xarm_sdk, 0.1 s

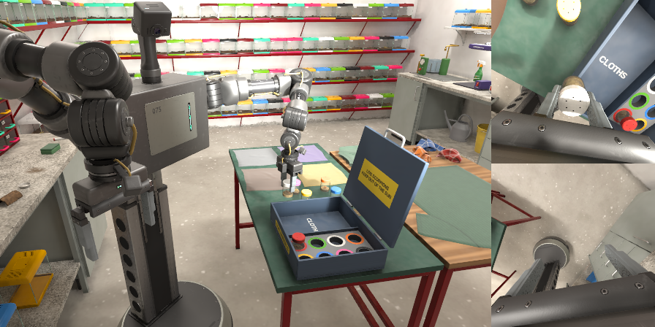R 473 -451 439, 0 0 -100, 0 -100 0, 110. L 392 346 152, 0 0 -100, 91 -40 0, 45. Base. Camera 930 -719 799, -52 74 -42, 82 57 0
right.set_servo_cartesian([472.7, -451.4, 438.6, -179.9, 0.1, 0.0])
right.set_gripper_position(850)
left.set_servo_cartesian([392.5, 345.6, 152.3, 179.8, 0.1, 66.1])
left.set_gripper_position(346)
base.move(0.0, 0.0, 0.0)

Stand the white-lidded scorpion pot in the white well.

right.set_servo_cartesian([472.1, -450.0, 439.2, -180.0, 0.0, 0.0])
left.set_servo_cartesian([391.9, 346.3, 152.4, 179.7, 0.1, 66.1])
left.set_gripper_position(269)
base.move(0.0, 0.0, -6.0)
